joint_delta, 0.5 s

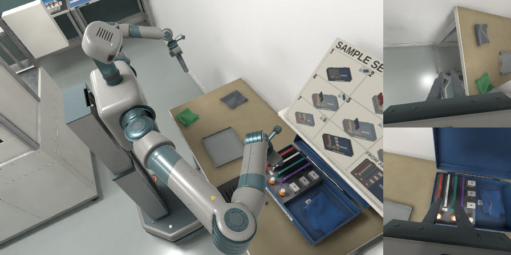R joints 94 78 -109 129 58 -61 57, 539 -408 151, 45 2 -89, 5 -100 0, 40. L joints 62 89 -80 109 107 -58 14, 461 469 117, 14 -42 -90, 0 -90 43, 23. Torso joints 748. Base. Camera 135 -803 1078, 12 63 -77, 90 -40 -18

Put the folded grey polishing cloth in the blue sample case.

R466340519574427395721500 L500500500500501500500500
